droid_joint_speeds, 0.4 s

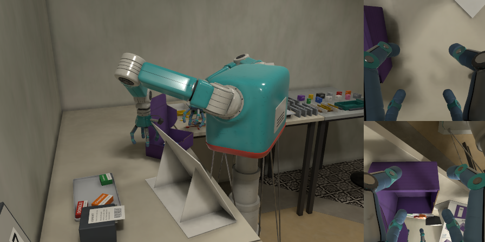R joints 64 76 -82 119 -77 44 92, 378 -215 927, 1 53 -85, -69 61 38, 80, tips 0 -47 123, 46 0 123, 0 46 123, -47 0 123. L joints 106 46 -113 105 106 -55 25, 434 160 957, 0 -1 -100, -71 70 -1, 86, tips 0 49 123, 49 0 123, 0 -49 123, -49 0 123. Torso joints 488. Base. Camera -364 1275 1538, 45 -83 -34, -88 -47 -1

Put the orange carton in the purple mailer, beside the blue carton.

[0.00, 0.00, 0.00, 0.01, 0.00, 0.00, 0.00, 0.37, 0.000, 0.000, 0.000, 0.000, 0.000, 0.000, 0.000, 0.000, 0.000, 0.000, 0.000, 0.000, -0.27, 0.38, 0.07, -0.37, 0.04, -0.15, -1.71, 0.32, 0.000, 0.000, 0.000, 0.000, 0.000, 0.000, 0.000, 0.000, 0.000, 0.000, 0.000, 0.000, -0.001, 0.000, 0.000, 0.000]
